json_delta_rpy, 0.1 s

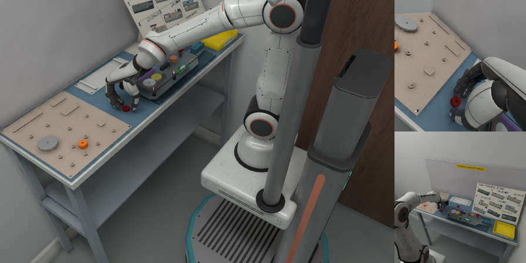R 540 135 25, 0 0 -100, 99 17 0, 35, tips 21 39 176, 34 95 177, 9 94 177, -14 57 88, -30 56 81. Base. Camera -232 810 872, 40 -59 -70, -83 -56 0

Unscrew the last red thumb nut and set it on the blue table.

{"arm": {"position": {"x": 0.5, "y": -0.8, "z": 16.6}, "grip": 0.25, "ring": {"ring_x": 0.1, "ring_y": -0.3, "ring_z": 1.3}, "little": {"little_x": -0.4, "little_y": 0.8, "little_z": 1.0}}}
